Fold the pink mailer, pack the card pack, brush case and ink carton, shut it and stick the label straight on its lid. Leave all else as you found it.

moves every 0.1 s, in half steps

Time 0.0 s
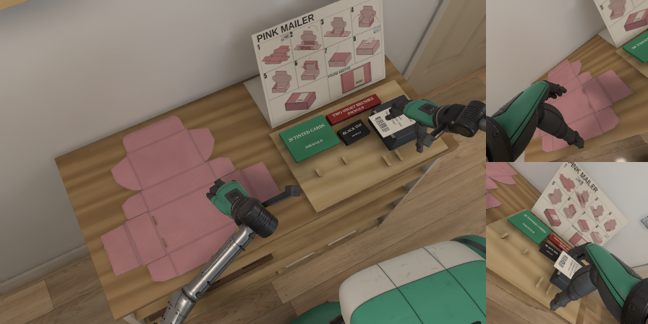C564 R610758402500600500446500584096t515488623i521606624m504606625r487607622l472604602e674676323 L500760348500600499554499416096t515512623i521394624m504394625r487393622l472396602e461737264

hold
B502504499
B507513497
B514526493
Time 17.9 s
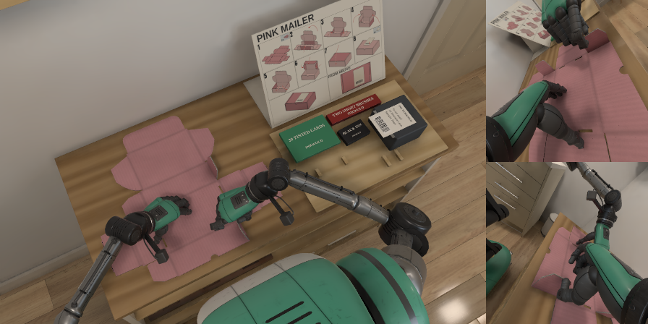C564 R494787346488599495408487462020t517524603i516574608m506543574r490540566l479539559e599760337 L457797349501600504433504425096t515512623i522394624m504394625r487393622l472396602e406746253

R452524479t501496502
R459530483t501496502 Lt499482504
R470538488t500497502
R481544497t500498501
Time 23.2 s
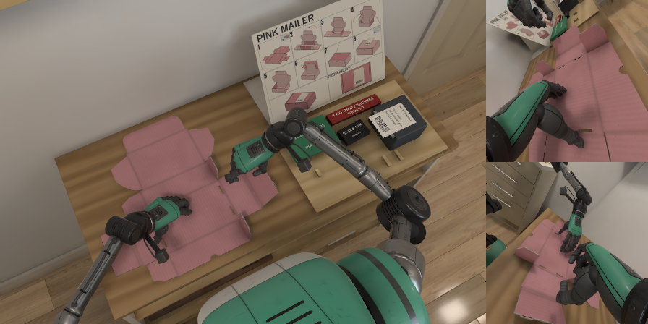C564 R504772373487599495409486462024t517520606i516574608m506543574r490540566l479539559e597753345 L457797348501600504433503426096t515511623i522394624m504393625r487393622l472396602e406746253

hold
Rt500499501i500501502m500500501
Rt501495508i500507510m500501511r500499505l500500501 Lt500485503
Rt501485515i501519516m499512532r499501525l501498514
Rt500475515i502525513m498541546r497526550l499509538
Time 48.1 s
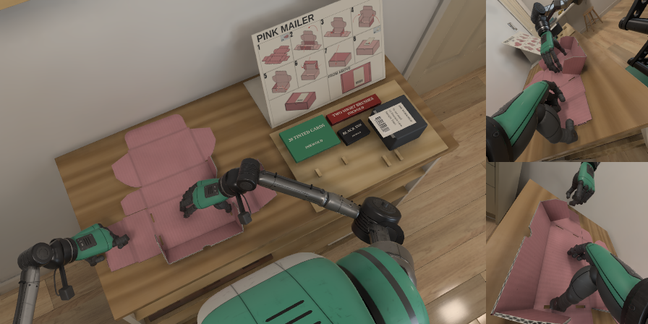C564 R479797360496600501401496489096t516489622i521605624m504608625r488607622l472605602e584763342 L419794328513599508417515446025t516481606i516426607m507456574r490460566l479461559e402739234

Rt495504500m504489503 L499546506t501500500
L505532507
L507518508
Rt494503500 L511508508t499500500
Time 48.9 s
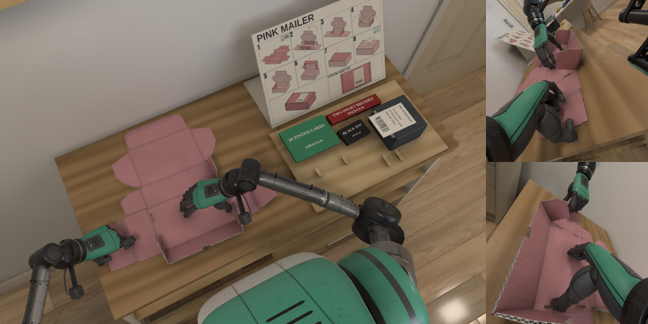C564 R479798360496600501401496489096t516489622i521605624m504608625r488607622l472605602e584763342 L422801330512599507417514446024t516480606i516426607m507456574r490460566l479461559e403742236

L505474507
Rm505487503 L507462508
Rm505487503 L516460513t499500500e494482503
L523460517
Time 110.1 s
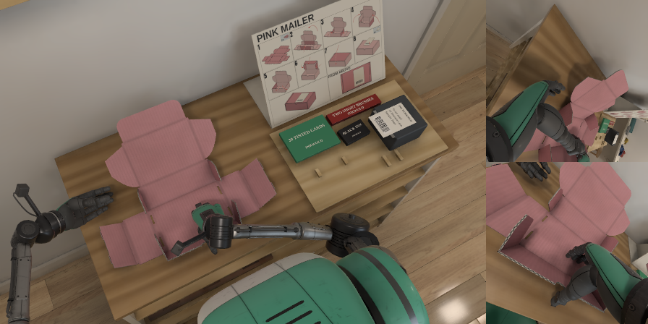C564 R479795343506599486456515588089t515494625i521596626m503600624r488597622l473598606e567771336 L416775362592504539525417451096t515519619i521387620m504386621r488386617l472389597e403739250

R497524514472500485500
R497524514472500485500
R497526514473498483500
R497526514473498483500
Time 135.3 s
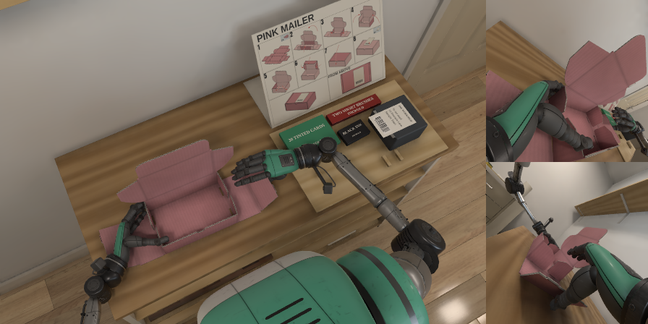C564 R509786377427567489438428470096t515488623i521606624m504607625r488607622l472604602e607764328 L447788349589509545546492412096t531518619i522386620m504387622r487386617l474396602e420765223

R488426496485500528500
R478406490487500525500e496504498
R458408480492500519500e494500506
R436420471495500509500
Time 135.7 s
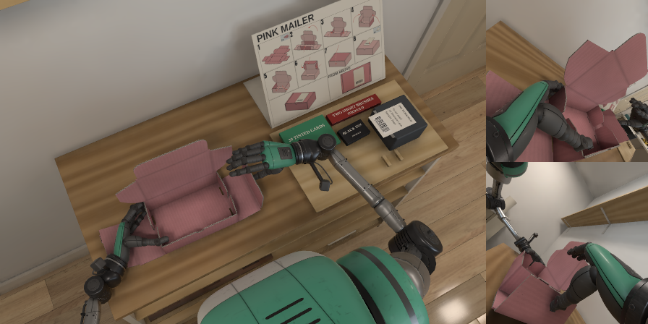C564 R503767374417554484450417476096t515486622i521606624m504607625r488607622l472604602e606765327 L447788349589509545546492412096t531518619i521386620m504387622r487386617l474396602e420765223

R420436462
R411458459501500498500t501503501
R409482458504500493500t500501501
R418512463506500489500e469502520
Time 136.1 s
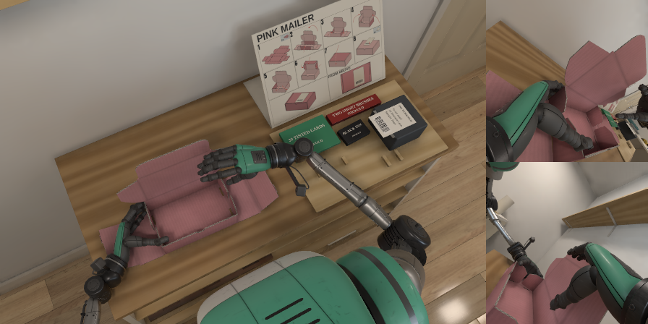C564 R485760366419556484448418475096t515488623i521606624m504607625r488607622l472604602e600766331 L447788349589509545546492412096t531518619i522386620m504387622r487386617l474396602e420765223

R433538469506500489500e474504515
R454560480506502489500
R476564490505502491500
R513522509
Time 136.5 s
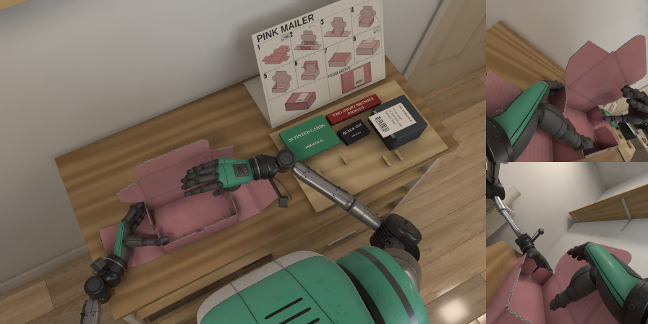C564 R478771362423562487443423473096t515488623i521606624m504607625r488607622l472604602e596768332 L447788349589509545546492412096t531518619i522386620m504387622r487386617l474396602e419765223

R546476524500500500500
R575464538
R588484543e547474493
R589506545502500496500e545474492
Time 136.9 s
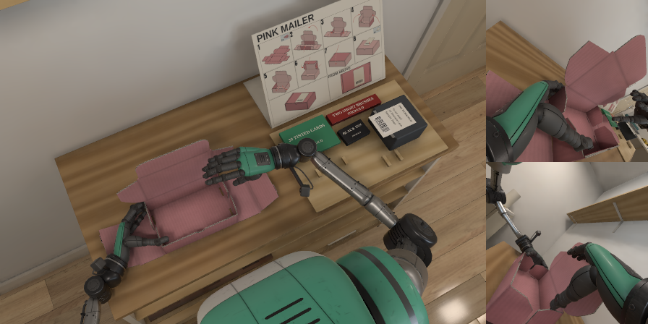C564 R493766370422562487443423473096t515488623i521606624m504607625r488607622l472604602e603764331 L447788349589509545546492412096t531518619i522386620m504387622r487386617l474396602e420765223

R581520543504500493500e538476493
R560546532504498488500e523486494
R537566520504498488500e510496494
R512572507
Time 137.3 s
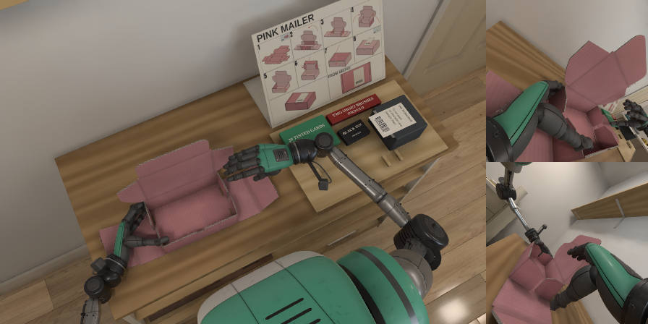C564 R504776375427567488438427470096t515488623i521606624m504607625r488607622l472604602e608761330 L447788349589509545546492412096t531518619i522386620m504387622r487386617l474396602e420765223

R496562500500500500500
R478538490497500505500
R461512484494500511500
R454490480491500518500
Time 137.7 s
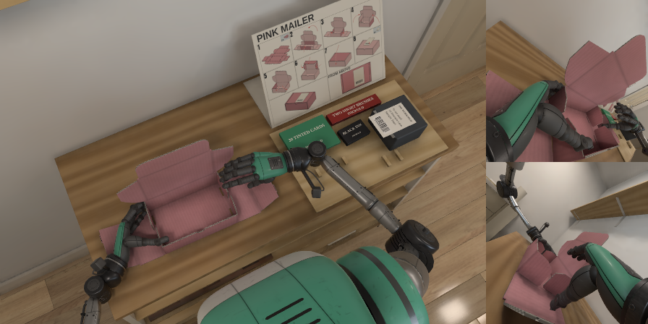C564 R499781373423563487442423472096t515488623i521606624m504607625r488607622l472604602e604766328 L447788349589509545546492412096t531518619i522386620m504387622r487386617l474396602e420765223

R458478482488500523500
R469474486488502523500
R478474490491502520500t500502501i500497501m500497501r500497500l500499501
R483480493493500517500
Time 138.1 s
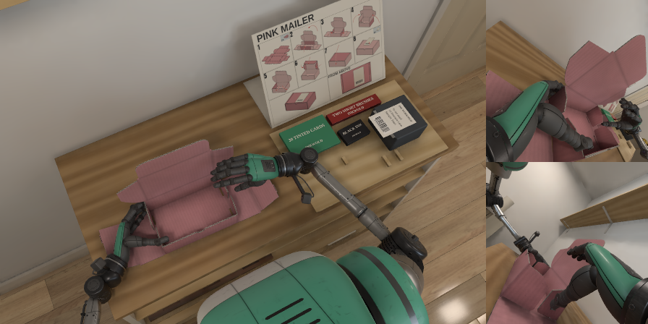C564 R493776370414549483455414478096t515489623i521604625m504605625r488605622l472603603e599771325 L447788349589509545546492412096t531518619i522386620m504387622r487386617l474396602e420765223

R485488494492500514500t500505501m500496500l500499501
R487500495494500511500t500502501i500498501m500499500r500497500l500498501
R490506497t500508502i500494501m500498500
R494506499499500502500t500502501i500499500m500499500
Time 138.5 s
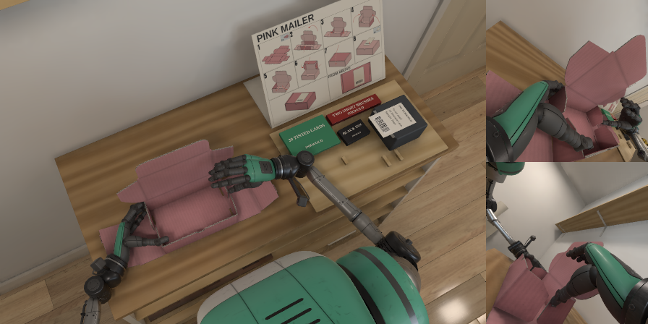C564 R491775369412543482460410481091t515494625i521598627m504602625r488602622l473599605e596774323 L447788349589509545546492412096t531518619i522386620m504387622r487386617l474396602e420765223

Rt500507502i500498501m500497500
Rt500512502i500498500m500496500
Rt500516503i500495501m500496501
Rt500493498i500504498m500501500
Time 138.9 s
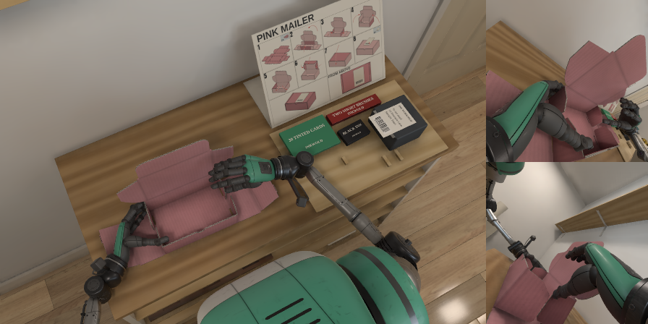C564 R491776369412543482460410481075t515507627i521594627m504598626r488602622l473599605e595774323 L447788349589509545546492412096t531518619i522386620m504387622r487386617l474396602e420765223

Ri500506498
R514492508504500493500t500483496i500511497m500508499r500505500l499506497e520484513
R541478522510498478500e548460528
R562472533515498467500e565440535
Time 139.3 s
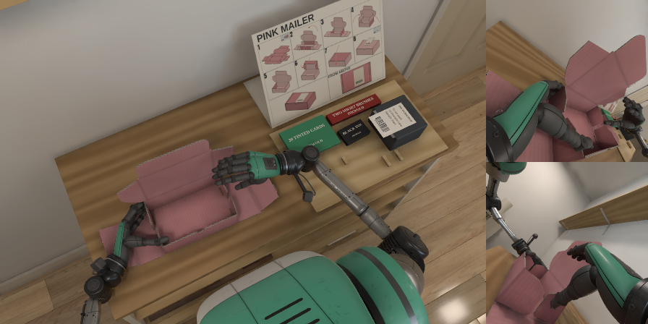C564 R496773371416552483452415477096t515489623i521605624m504606625r488606622l472604603e600771325 L447788349589509545546492412096t531518619i522386620m504387622r487386617l474396602e420765223

R572480536517500464500e563434531
R570496535517500464500e555438525
R570512535517500464500e546442520
R560530532514500469500
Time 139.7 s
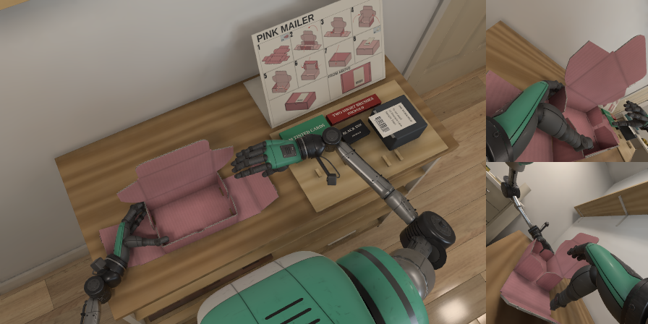C564 R511774378432573491433433468096t515488623i521606624m504606625r488607622l472605602e611758330 L447788349589509545546492412096t531518619i522386620m504387622r487386617l474396602e420765223

R544546523510500478500
R523558512505500487500
R508558506
R499546502
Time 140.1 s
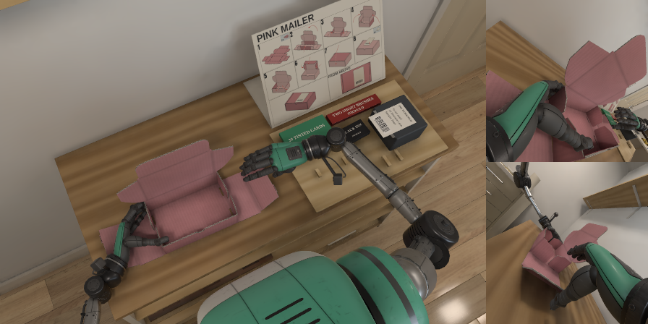C564 R516785381438578493428440466096t515488623i521606624m504606625r488607622l472605602e613757330 L447788349589509545546492412096t531518619i522386620m504387622r487386617l474396602e420765223

R498524499
hold
hold
R499500502
R497500501
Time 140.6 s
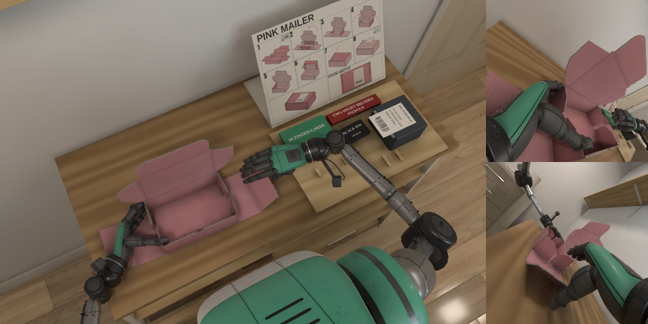C564 R516787381438578493428440466096t515488623i521606624m504606625r488607622l472605602e612758330 L447788349589509545546492412096t531518619i522386620m504387622r487386617l474396602e420765223

R492502498497500505500
R485504494497500510500
R478506490496500512500
R473502488494500511500
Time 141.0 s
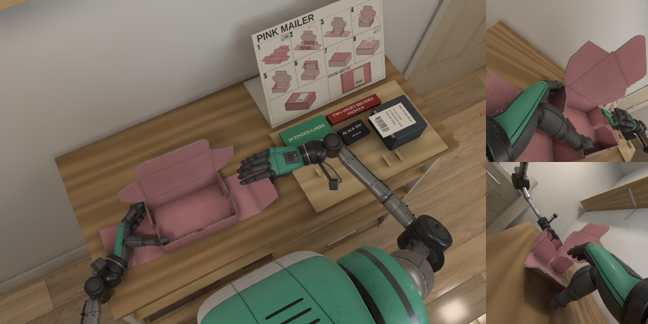C564 R513787379433574492432435467096t515488623i521606624m504606625r488607622l472605602e610760329 L447788349589509545546492412096t531518619i522386620m504387622r487386617l474396602e420765223

R471500487493500512500
R473492488492500516500e484516496
R483460493489500526500e489512494
R490426497486500531500
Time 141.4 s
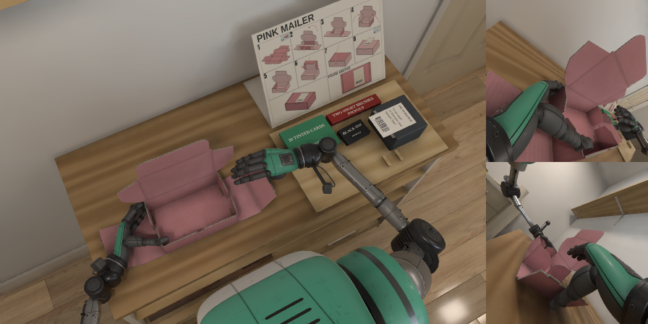C564 R508782377423563487442424472096t515488623i521606624m504606625r488607622l472605602e607764328 L447788349589509545546492412096t531518619i522386620m504387622r487386617l474396602e420765223

R480406491486500526500
R458408480491500518500
R435418470
R420436462e481500519
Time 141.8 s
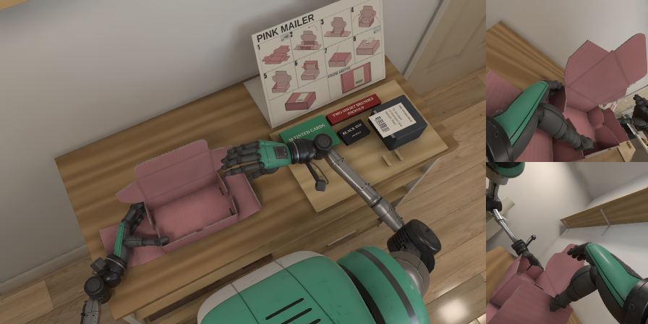C564 R499764372417554484450417476096t515486622i521606624m504606625r488607622l472605602e605765328 L447788349589509546546492412096t531518619i522386620m504387622r487386617l474396602e420765223

R411458459501500498500e473500524
R409482458503500495500e467502523
R418512463505500491500e466506518
R433538469507500488500
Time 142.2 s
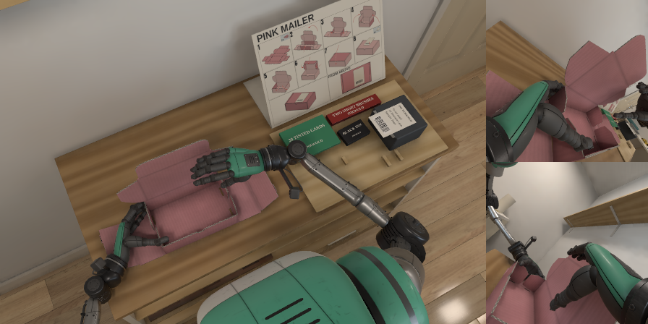C564 R482762364420558485447419474096t515488623i521606624m504606625r488607622l472605602e599765333 L447788349589509545546492412096t531518619i522386620m504387622r487386617l474396602e420765223

R455562478507500488500
R478562490505500491500
R513522509
R546476524500500500500
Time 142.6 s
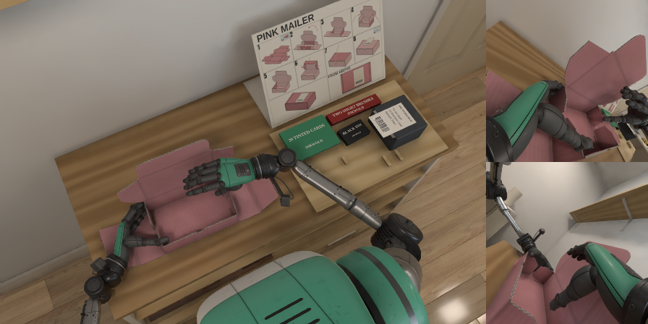C564 R480769364423562486443423472096t515488623i521606624m504606625r488607622l472605602e596767332 L447788349589509545546492412096t531518619i522386620m504387622r487386617l474396602e420765223

R575464538e548472499
R588484543e551474493
R589504545501500498500e546476490
R579522542502500492500
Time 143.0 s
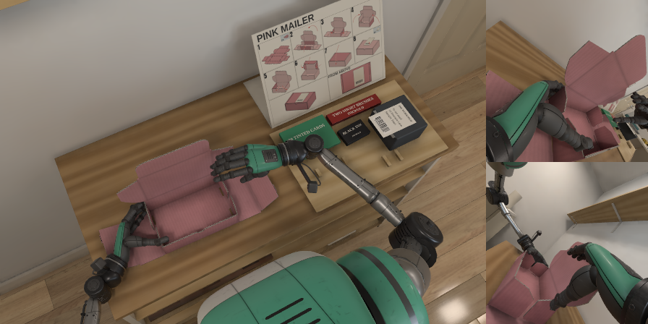C564 R498767372423562487443423472096t515488623i521606624m504606625r488607622l472605602e606762331 L447788349589509545546492412096t531518619i522386620m504387622r487386617l474396602e420765223

R558544531504500488500
R535566519504500488500
R514572508
R497564501500500500500
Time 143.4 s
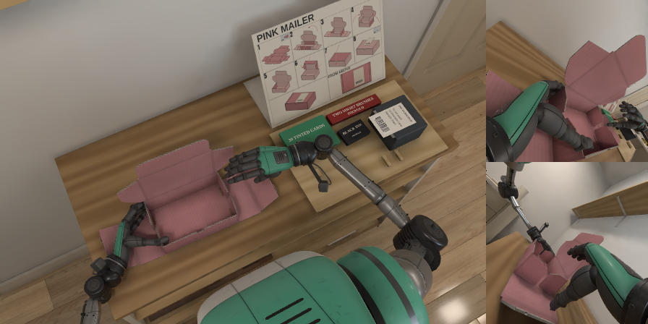C564 R504779375427567488438427471096t515488623i521606624m504606625r488607622l472605602e608762329 L447788349589509545546492412096t531518619i522386620m504387622r487386617l474396602e420765223

R478538490497500505500e480520494
R461512484494500511500e478520495
R454488480491500518500
R458480482488500523500
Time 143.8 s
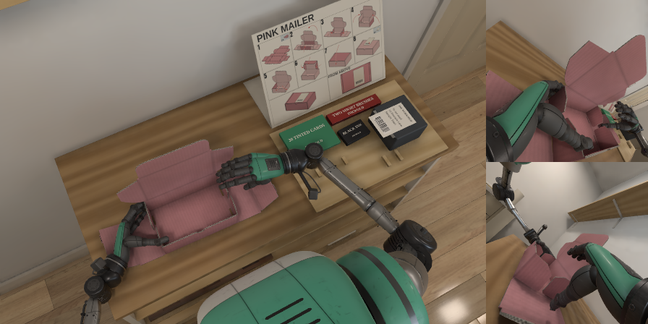C564 R497780372421559485446420474096t515488623i521606624m504606625r488607622l472605602e603766328 L447788349589509545546492412096t531518619i522386620m504387622r487386617l474396602e420765223

R469474486490500522500
R478472490491500520500t500502501i500498501m500497501r500497500l500498501
R483480493492500516500t500504502i500496502m500498501
R485490494492500514500t500502500i500495501m500497500r500499500
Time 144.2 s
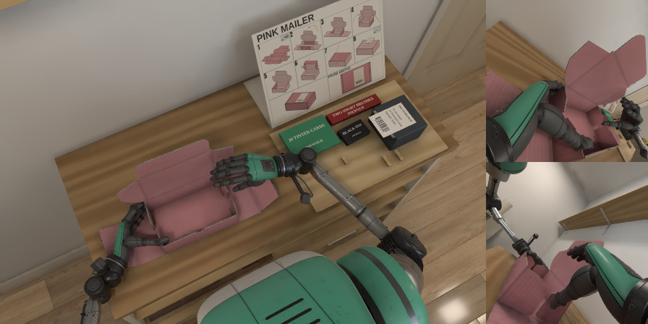C564 R492775369414547482457412479096t515491624i521603625m504604626r488604622l472603603e599771325 L447788349589509545546492412096t531518619i522386620m504387622r487386617l474396602e420765223

R487500495494500511500t500501501i500498501m500501500r500497500l500498501
R490504497t500507502i500496501m500497500
R494506499t500502501i501500500l501498501
Ri500500499
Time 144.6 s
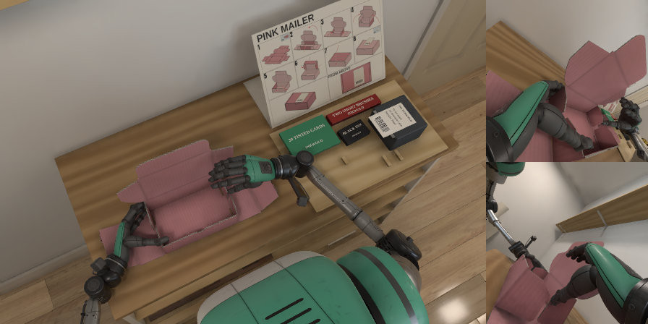C564 R491776369412543481460410481091t515494625i521599626m504602626r488601622l472601604e596773324 L447788349589509545546492412096t531518619i522386620m504387622r487386617l474396602e420765223

Ri500502499
hold
hold
R523484512506500489500t500495498i500505499m500505499r500506500l499504498
R549470526510502476500e555454525
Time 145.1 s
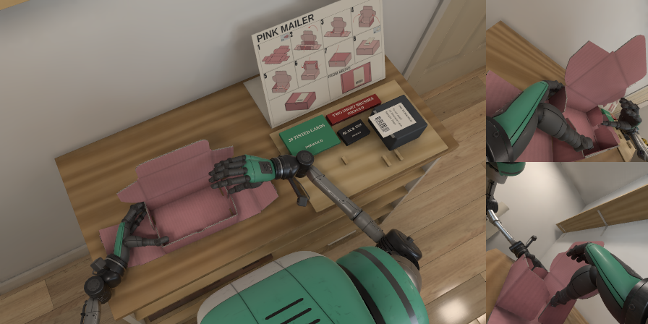C564 R492775369413546481458412480095t515492624i521602625m504602625r488603622l472601604e598772324 L447788349589509545546492412096t531518619i522386620m504387622r487386617l474396602e420765223

R569470537514502469500t500496499m500504500r500504500e567438531
R575486538514500469500e561438526
R575502538515498472500e549446519
R570514535512498473500
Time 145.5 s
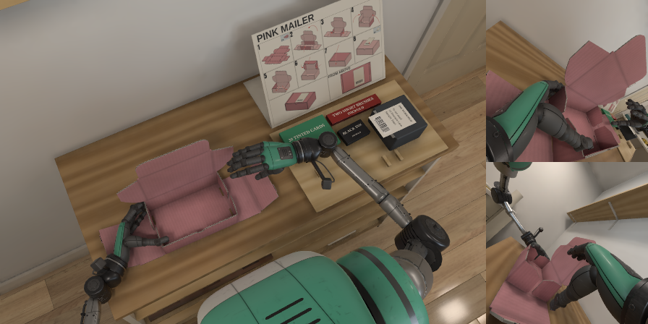C564 R508772377424564487441425472096t515488623i521606624m504606625r488607622l472604602e610760330 L447788349589509545546492412096t531518619i522386620m504387622r487386617l474396602e420765223

R555532529510500478500
R537546520507500483500
R518556509
R503554504
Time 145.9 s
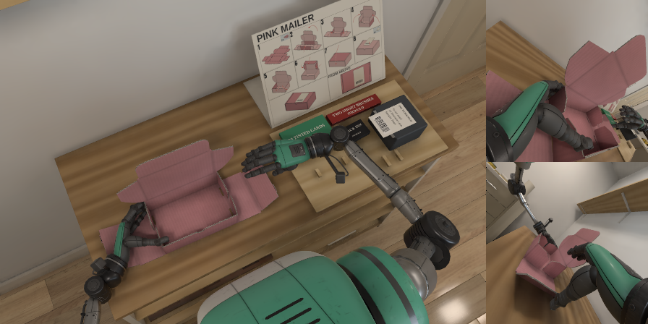C564 R517781381433573491432434468096t515488623i521606624m504606625r488607622l472604602e613757330 L447788349589509545546492412096t531518619i522386620m504387622r487386617l474396602e420765223

R490542497498500504500
R481524492497500510500
R474510489494500515500
R470502488491500518500
